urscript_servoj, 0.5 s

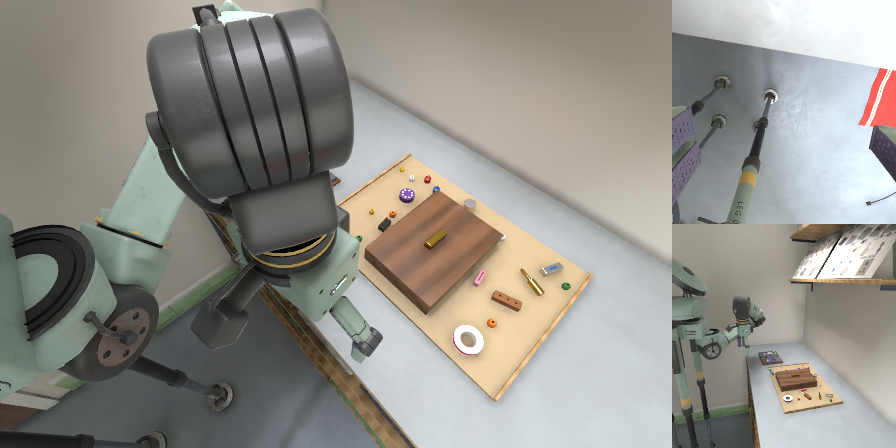R joints -33 110 47 125 -134 -109 -122, 440 -166 254, 0 0 -100, 24 -97 0, 120. Torso joints 593. Base. Camera 397 -288 587, 32 48 -81, 81 -59 -3
servoj([-0.5786, 1.9190, 0.8137, 2.1803, -2.3321, -1.9066, -2.1235])
rq_move(0)
set_torso([0.593])
set_base([0.000, 0.000, 0.0000])

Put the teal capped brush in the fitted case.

servoj([-0.5809, 1.9185, 0.8104, 2.1818, -2.3342, -1.9074, -2.1241])
set_base([0.049, -0.079, 0.0000])
